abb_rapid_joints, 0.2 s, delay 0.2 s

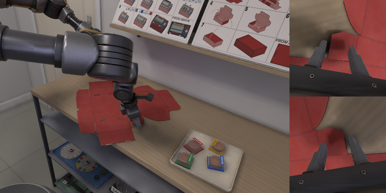R joints 83 21 -120 84 -38 -19 -17, 625 -148 830, 38 16 -91, -17 -96 -23, 45. L joints 80 26 -118 75 -25 -11 -49, 681 183 830, 46 -28 -84, -17 -96 23, 45. Torso joints 792. Base. Camera 269 -829 1417, 42 74 -52, 89 -46 7
T_ROB_R: MoveAbsJ [83.4,20.8,-119.9,84.0,-38.4,-18.6,-17.2], vmax, fine, tool0;
T_ROB_R: g_MoveTo 44.8;
T_ROB_L: MoveAbsJ [80.1,26.3,-118.3,74.8,-24.9,-10.6,-48.8], vmax, fine, tool0;
T_ROB_L: g_MoveTo 44.8;
Set_torso [791.9];
Set_base [0.0,0.0,0.0];

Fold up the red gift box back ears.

T_ROB_R: MoveAbsJ [80.5,26.1,-116.7,86.1,-26.7,-16.3,-21.4], vmax, fine, tool0;
T_ROB_L: MoveAbsJ [77.7,29.2,-115.1,74.2,-18.5,-1.6,-47.4], vmax, fine, tool0;
Set_torso [794.5];
